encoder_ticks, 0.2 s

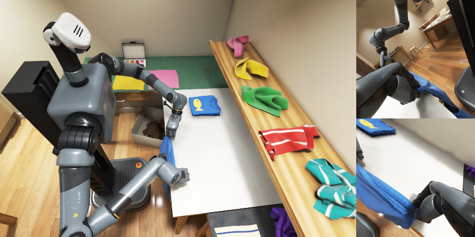R joints -11 60 -15 134 48 -69 39, 406 -246 847, -30 17 -94, 95 14 -27, 0, tips 15 38 124, 24 50 125, 6 49 125, -13 47 121. L joints 32 46 -48 113 96 -67 -60, 404 19 843, -10 -19 -98, 37 91 -21, 0, tips 16 -39 124, 24 -52 125, 6 -49 125, -13 -48 121. Torso joints 664. Base. Camera 328 -573 1721, 13 63 -77, 99 -14 5
1919,2734,1873,3572,2590,1266,2491,0,15,38,124,24,50,125,6,49,125,-13,47,121,2412,2575,1498,3331,3145,1281,1364,0,16,-39,124,24,-52,125,6,-49,125,-13,-48,121,664,0,0,2048

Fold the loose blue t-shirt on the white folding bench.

1947,2717,1848,3549,2544,1275,2508,0,23,77,103,22,25,112,6,37,118,-13,47,121,2422,2565,1500,3306,3128,1291,1350,0,23,-77,103,22,-28,113,6,-35,117,-12,-48,121,664,0,0,2048
